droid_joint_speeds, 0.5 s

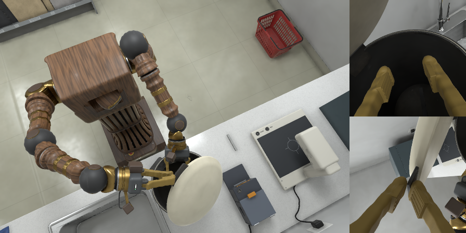R joints 124 3 89 40 142 49 93, 605 117 1478, 38 87 -31, -59 -3 -81, 5. L joints 162 -9 -5 104 101 -28 74, 609 144 1289, 80 -36 -47, -41 -91 0, 43. Torso joints 461. Camera 641 109 2177, -27 14 -95, 43 90 1

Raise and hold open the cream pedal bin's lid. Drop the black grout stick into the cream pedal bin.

[0.00, 0.00, 0.00, 0.00, 0.00, 0.00, 0.00, 1.00, 0.13, 0.07, -0.04, 0.08, -0.24, -0.09, 0.12, 0.55, 0.000]
